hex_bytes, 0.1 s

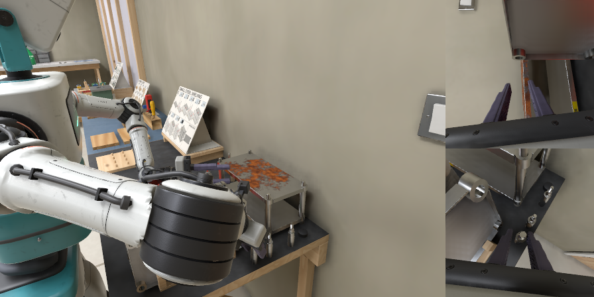R 63 541 571, 31 86 41, 80 0 -61, 34. L -9 427 801, 100 3 5, -2 99 -11, 40. Base. Camera 582, -2 38 92, 100 5 0

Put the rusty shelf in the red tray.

800800800800800800BC280386680989C8058A2B01800800800
